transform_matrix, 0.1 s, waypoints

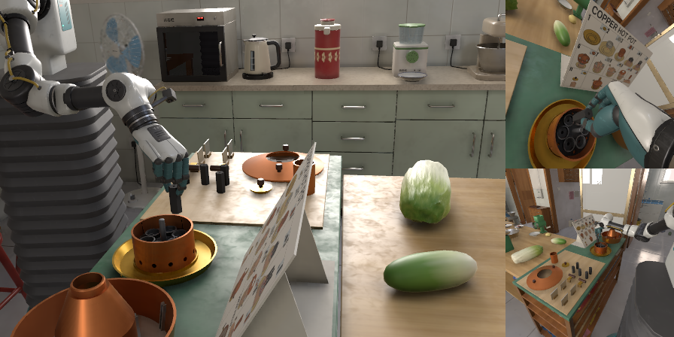R 472 -646 164, 0 0 -100, 77 -64 0, 8, tips 15 30 124, 16 60 125, 7 45 63, -10 43 55, -22 42 51. Base. Camera 654 -1599 567, -2 93 -36, 100 0 -4
matrix: 0.635 0.772 0.004 0.472 0.772 -0.635 0.003 -0.646 0.005 0.001 -1.000 0.164; gripper: 0.008; thumb: 0.015 0.030 0.124; index: 0.016 0.060 0.125; middle: 0.007 0.045 0.063; ring: -0.010 0.043 0.055; little: -0.022 0.042 0.051
base: 0.000 0.000 0.000

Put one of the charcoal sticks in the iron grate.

matrix: 0.639 0.769 0.003 0.473 0.769 -0.639 -0.003 -0.645 -0.001 0.004 -1.000 0.133; gripper: 0.000; thumb: 0.019 0.061 0.111; index: 0.022 0.030 0.110; ring: -0.010 0.043 0.056; little: -0.021 0.040 0.052
